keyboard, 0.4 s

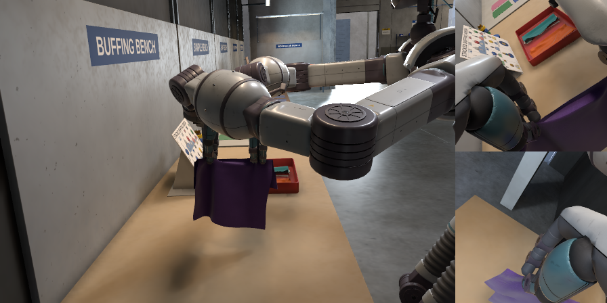R 78 305 1142, 1 100 0, -9 0 -100, 0, tips 22 51 151, 30 69 154, 6 67 153. L -67 303 1154, 0 100 0, -10 0 -100, 0, tips 21 -52 152, 30 -70 154, 6 -67 152. Base. Camera 586, -1 24 97, 100 5 0

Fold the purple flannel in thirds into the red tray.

R> d14 r1 w36 L> d13 r1 w36
